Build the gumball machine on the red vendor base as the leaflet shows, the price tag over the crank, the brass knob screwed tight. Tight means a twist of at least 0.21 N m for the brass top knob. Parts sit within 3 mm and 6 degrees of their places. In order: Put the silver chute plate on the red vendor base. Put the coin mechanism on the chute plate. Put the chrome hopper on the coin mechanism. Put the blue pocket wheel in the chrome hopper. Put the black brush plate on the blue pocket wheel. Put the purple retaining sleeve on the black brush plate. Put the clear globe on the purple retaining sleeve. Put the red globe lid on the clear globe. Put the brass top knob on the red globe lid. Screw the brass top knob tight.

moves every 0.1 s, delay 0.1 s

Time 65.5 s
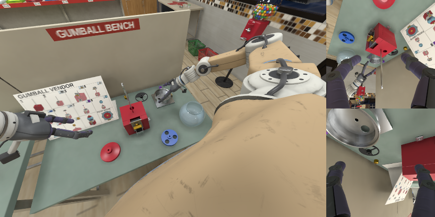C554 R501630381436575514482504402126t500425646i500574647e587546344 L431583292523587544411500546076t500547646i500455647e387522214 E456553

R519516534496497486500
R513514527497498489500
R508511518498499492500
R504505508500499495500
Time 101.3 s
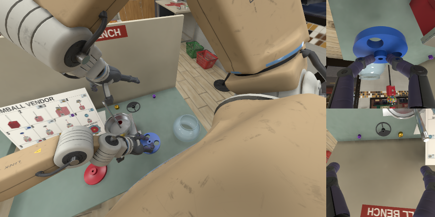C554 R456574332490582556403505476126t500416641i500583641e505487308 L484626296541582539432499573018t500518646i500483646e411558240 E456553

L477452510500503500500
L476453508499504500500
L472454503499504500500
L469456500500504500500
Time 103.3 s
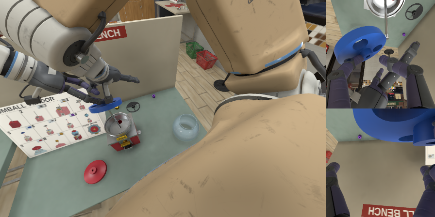C553 R455573333490582556403504476126t500416641i500583641e504487309 L446567315547581534438503578029t500505641i500459648e406515237 E456553

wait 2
Ri500501500 Lt500503501i500540491
Lt500507503i500533494
Lt500508503i500532495
L492510508t500506503
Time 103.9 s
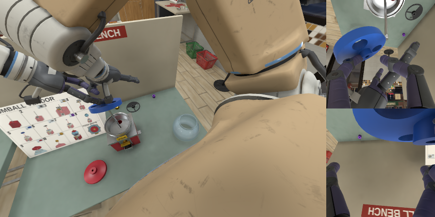C553 R455573333490582556403504476126t500417641i500583642e504487309 L446567315547582534437503578035t500508642i500457648e406515237 E456553

Lt500504502
hold
Ri500502499
hold
hold
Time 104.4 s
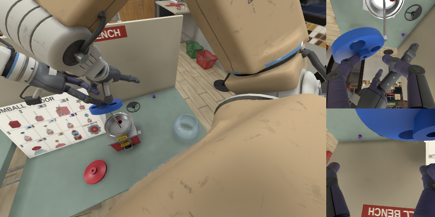C553 R455573333490582556403505476126t500417641i500581642e504487309 L445567315546582535437503578042t500511643i500453649e406515237 E456553

hold
Ri500502498
Ri500503498
hold
hold
hold
Ri500503498
hold
hold
hold
Ri500504498
hold
hold
hold
Ri500502498
hold
Ri500502498
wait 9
Ri500504499
hold
Ri500503499
Ri500501499
hold
Ri500501499
Ri500501499
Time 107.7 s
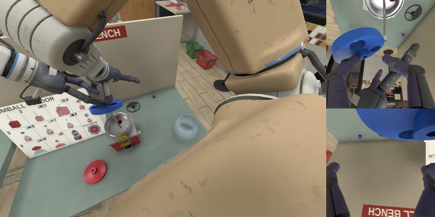C553 R455573333490582556403504476126t500416641i500583642e504487309 L445567315546582535437503578042t500511644i500453649e406515237 E456553

hold
hold
hold
hold
Ri500503498
hold
hold
hold
hold
Ri500503498
hold
hold
hold
hold
hold
hold
hold
Ri500504498
hold
hold
hold
Ri500502499
hold
Ri500501499
hold
Ri500501499
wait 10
Ri500503498
hold
R503498502t500509506i500492505
R514496506t500512505i500489505
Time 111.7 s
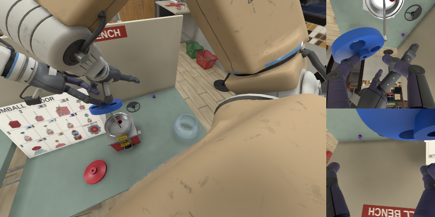C553 R455573333490582556403504477126t500416641i500583641e504487309 L445567315546582535437503578042t500511644i500453649e406515237 E456553

R525494511500499501500t500512504i500488505
R530493513497499502500t500509501i500488502
R528494511494499504500t500503500i500486501
R520498507490499508500t500501500i500488500
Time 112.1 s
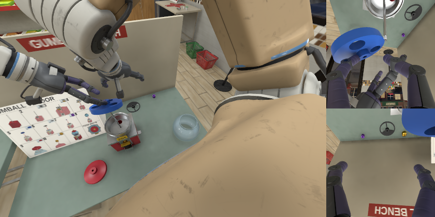C553 R464571337488583555403502475124t500430646i500571646e513484316 L446567315546582535437503578044t500513644i500452649e406515237 E456553

R513500503487498510500t500502500i500488500
R510501500486497511500t500510500i500489500e546505531
R509502499485497512500t500511500i500488500e549511530
R509502500485497513500t500510500i500488500e550518529
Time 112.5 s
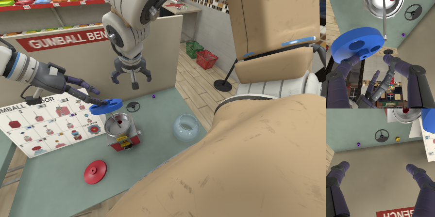C553 R471571338474588539405484473104t500434646i500555647e532484329 L446568315546582535437503578044t500513644i500452649e406515237 E456553

R509502500485497513500t500508500i500488500
R508502500485497512500t500507500i500488500
R508503500485497512500t500508500i500488500
R508502499485497512500t500509500i500489500
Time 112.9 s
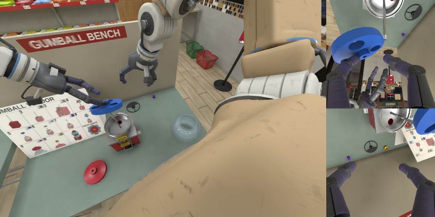C553 R474572337456588519411461475078t500447646i500541647e553494341 L446568315546582535437503578044t500513644i500452649e406515237 E456553

R508502499485497512500t500510500i500495500
R508503499485497513500t500509500i500495500
R507503499486497513500t500509500
R506503498485497512500t500511500i500498500
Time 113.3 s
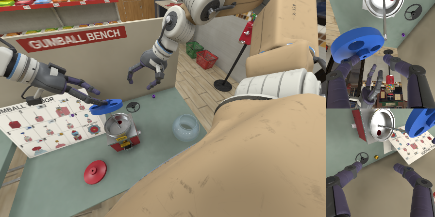C553 R478573336440580498422440482058t500458646i500532647e573511346 L446568315546582535437503578044t500513644i500452649e405515237 E456553

R504503498485497512500t500504499i500492498
R501503497485497512500t500502500i500499500
R498503494485497513500t500505499i500494499
R494503492486497513500t500512498i500487497
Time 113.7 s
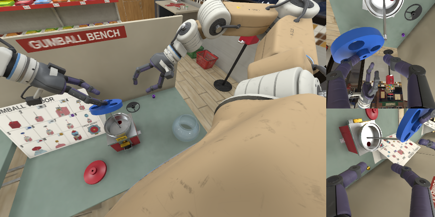C553 R480575334427565479435425494045t500466646i500527646e586526344 L445568315546582535437503578044t500513644i500452649e405515237 E456553

R492504491485497513500t500503500i500503500
R492504492485497512500
R492504492485497512500i500510502e500515501
R491503491485497513500e496514503
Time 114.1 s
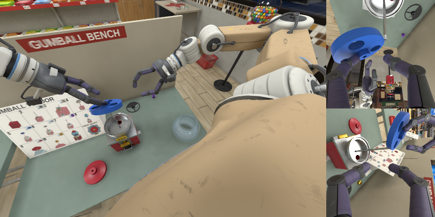C553 R478576330418544463449414509038t500471645i500525646e589534343 L445568315546582535437503578044t500513644i500452649e405515237 E456553

R491503491486497513500e493512505 Le499503500
R492504491486497513500e490512506
R492504490485497513500e485513508
R491504491486498512500e482515509
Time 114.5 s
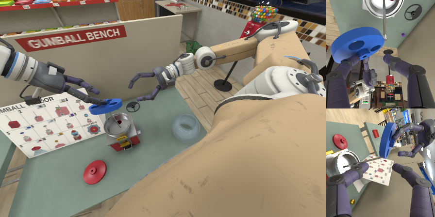C553 R475576325414519452465410526044t500470646i500530647e586538345 L445567315546582535437502578044t500513644i500452649e405515237 E456553

R492503492487498511500
R494503493490498509500
R495501495493499507500
hold
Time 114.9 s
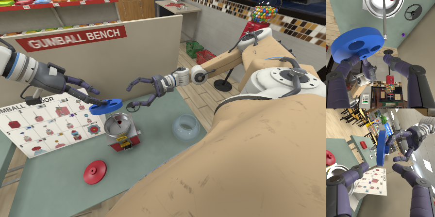C553 R472577322415497448478412542044t500470646i500530647e579545348 L445567315546582535437503578044t500513644i500452649e405515237 E456553

R498500499
R498500500
hold
hold
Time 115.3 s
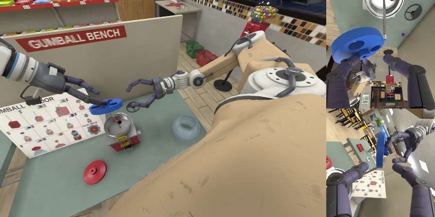C553 R472577321415493448481412544044t500470646i500530647e577547349 L445567315546582535437503578044t500513644i500452649e405515237 E456553

hold
R497500501
R496500502
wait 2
R498500500
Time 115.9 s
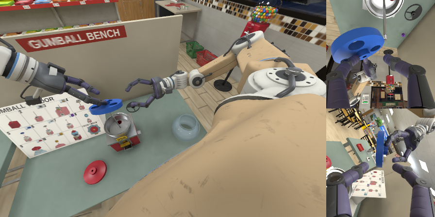C553 R471578321415493448480412544044t500470646i500530647e577547349 L445567315546582534437503578044t500513644i500452649e405515237 E456553

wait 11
R497499499499500500500t500501500i500499500
R491499495499498501500t500505500i500495500
R485500490499497502500
R483500489499497502500t500505499i500491498
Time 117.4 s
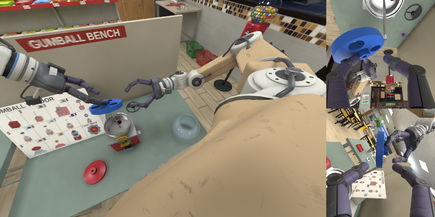C553 R470578320416492447481413545042t500471646i500529647e575547350 L445567315546582535437503578044t500513644i500452649e405515237 E456553

R485499491499498502500t500501500i500499500
R487498492i500500501
R489498493i500502501
R489498494
